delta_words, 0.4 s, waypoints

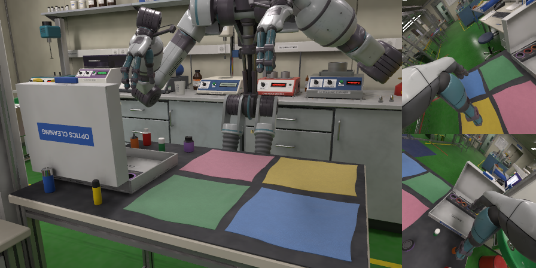R -217 101 1185, 0 100 0, -36 0 -93, 119, tips 21 -14 152, 30 130 154, 6 130 154. L 192 44 948, 0 100 0, 36 0 93, 119, tips 22 14 152, 30 -130 154, 6 -130 154. Base. Camera 377, -1 25 97, 100 3 0

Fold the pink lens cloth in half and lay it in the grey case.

R left 1 away 1t500500500i500500500m500500500 L left 1 up 1 away 1 B522544481
